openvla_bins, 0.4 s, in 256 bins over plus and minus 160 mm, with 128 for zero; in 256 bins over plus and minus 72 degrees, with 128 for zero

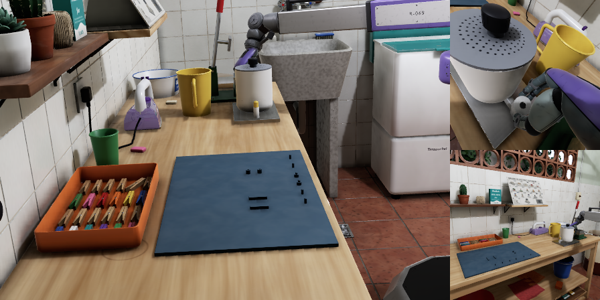R 97 -229 2030, 32 94 14, -87 35 -34, 30, tips 15 24 122, 24 68 123, 7 70 122, -8 30 74, -17 31 65. Base. Camera 513, -6 -95 -32

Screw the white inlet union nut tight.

130 128 129 133 201 152 39 130 135 125 127 125 127 127 125 126 128 127 125 128 127 124 128 128 128
